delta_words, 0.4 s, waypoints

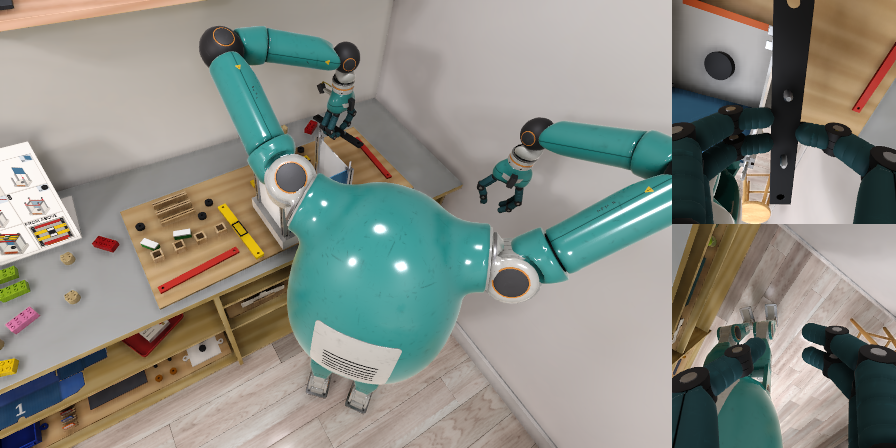R 488 743 666, -1 100 0, 93 1 -38, 31, tips 0 -25 145, 12 23 147, -12 23 147. L 64 725 895, 0 100 0, 67 0 74, 16, tips 0 18 129, 12 -15 130, -12 -16 130. Base. Camera 1001, 6 79 61, 100 -8 0

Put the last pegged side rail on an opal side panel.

R right 0 close 1t500501500i500499500m500499499 L left 5 down 6 near 30 cw 14 close 14t500481487i500516491m500516491 B500500500
